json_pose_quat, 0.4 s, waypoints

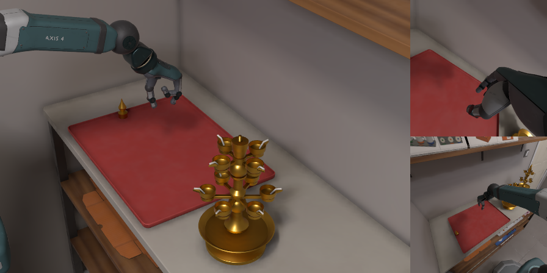R 603 11 180, -2 10 -99, 99 -15 -4, 22, tips 15 21 124, 15 72 125, 6 43 75. Base. Camera -29 -1129 930, 46 70 -55, 83 -55 0
{"arm": {"position": [0.603, 0.011, 0.180], "rotation": [0.047, -0.759, -0.649, -0.024], "gripper": 0.022, "thumb": [0.015, 0.021, 0.124], "index": [0.015, 0.072, 0.125], "middle": [0.006, 0.043, 0.075]}, "base": [0.000, 0.000, 0.000]}

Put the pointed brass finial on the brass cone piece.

{"arm": {"position": [0.604, 0.154, 0.130], "rotation": [0.022, -0.639, -0.769, -0.009], "gripper": 0.021, "middle": [0.006, 0.044, 0.074]}}
